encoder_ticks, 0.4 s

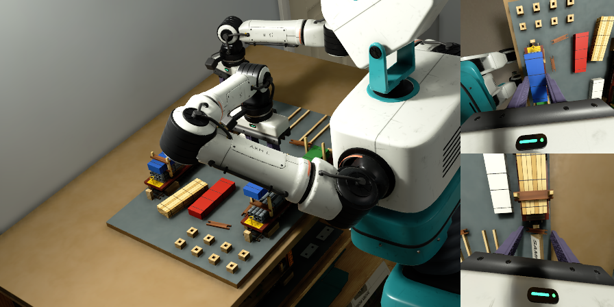R joints 88 16 -85 32 -89 87 -58, 655 -218 44, 3 10 -99, 96 -27 0, 74. L joints 123 26 -108 116 -64 76 -12, 354 73 141, 0 0 -100, 100 -6 0, 42. Torso joints 344. Base. Camera -486 1152 1203, 53 -61 -58, -81 -56 -15
3051,2230,1075,2416,1030,3042,1385,74,3452,2348,824,3365,1325,2917,1911,42,344,0,0,2048

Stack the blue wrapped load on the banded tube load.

3051,2230,1075,2416,1031,3042,1385,74,3439,2345,814,3372,1308,2904,1918,30,344,0,0,2048
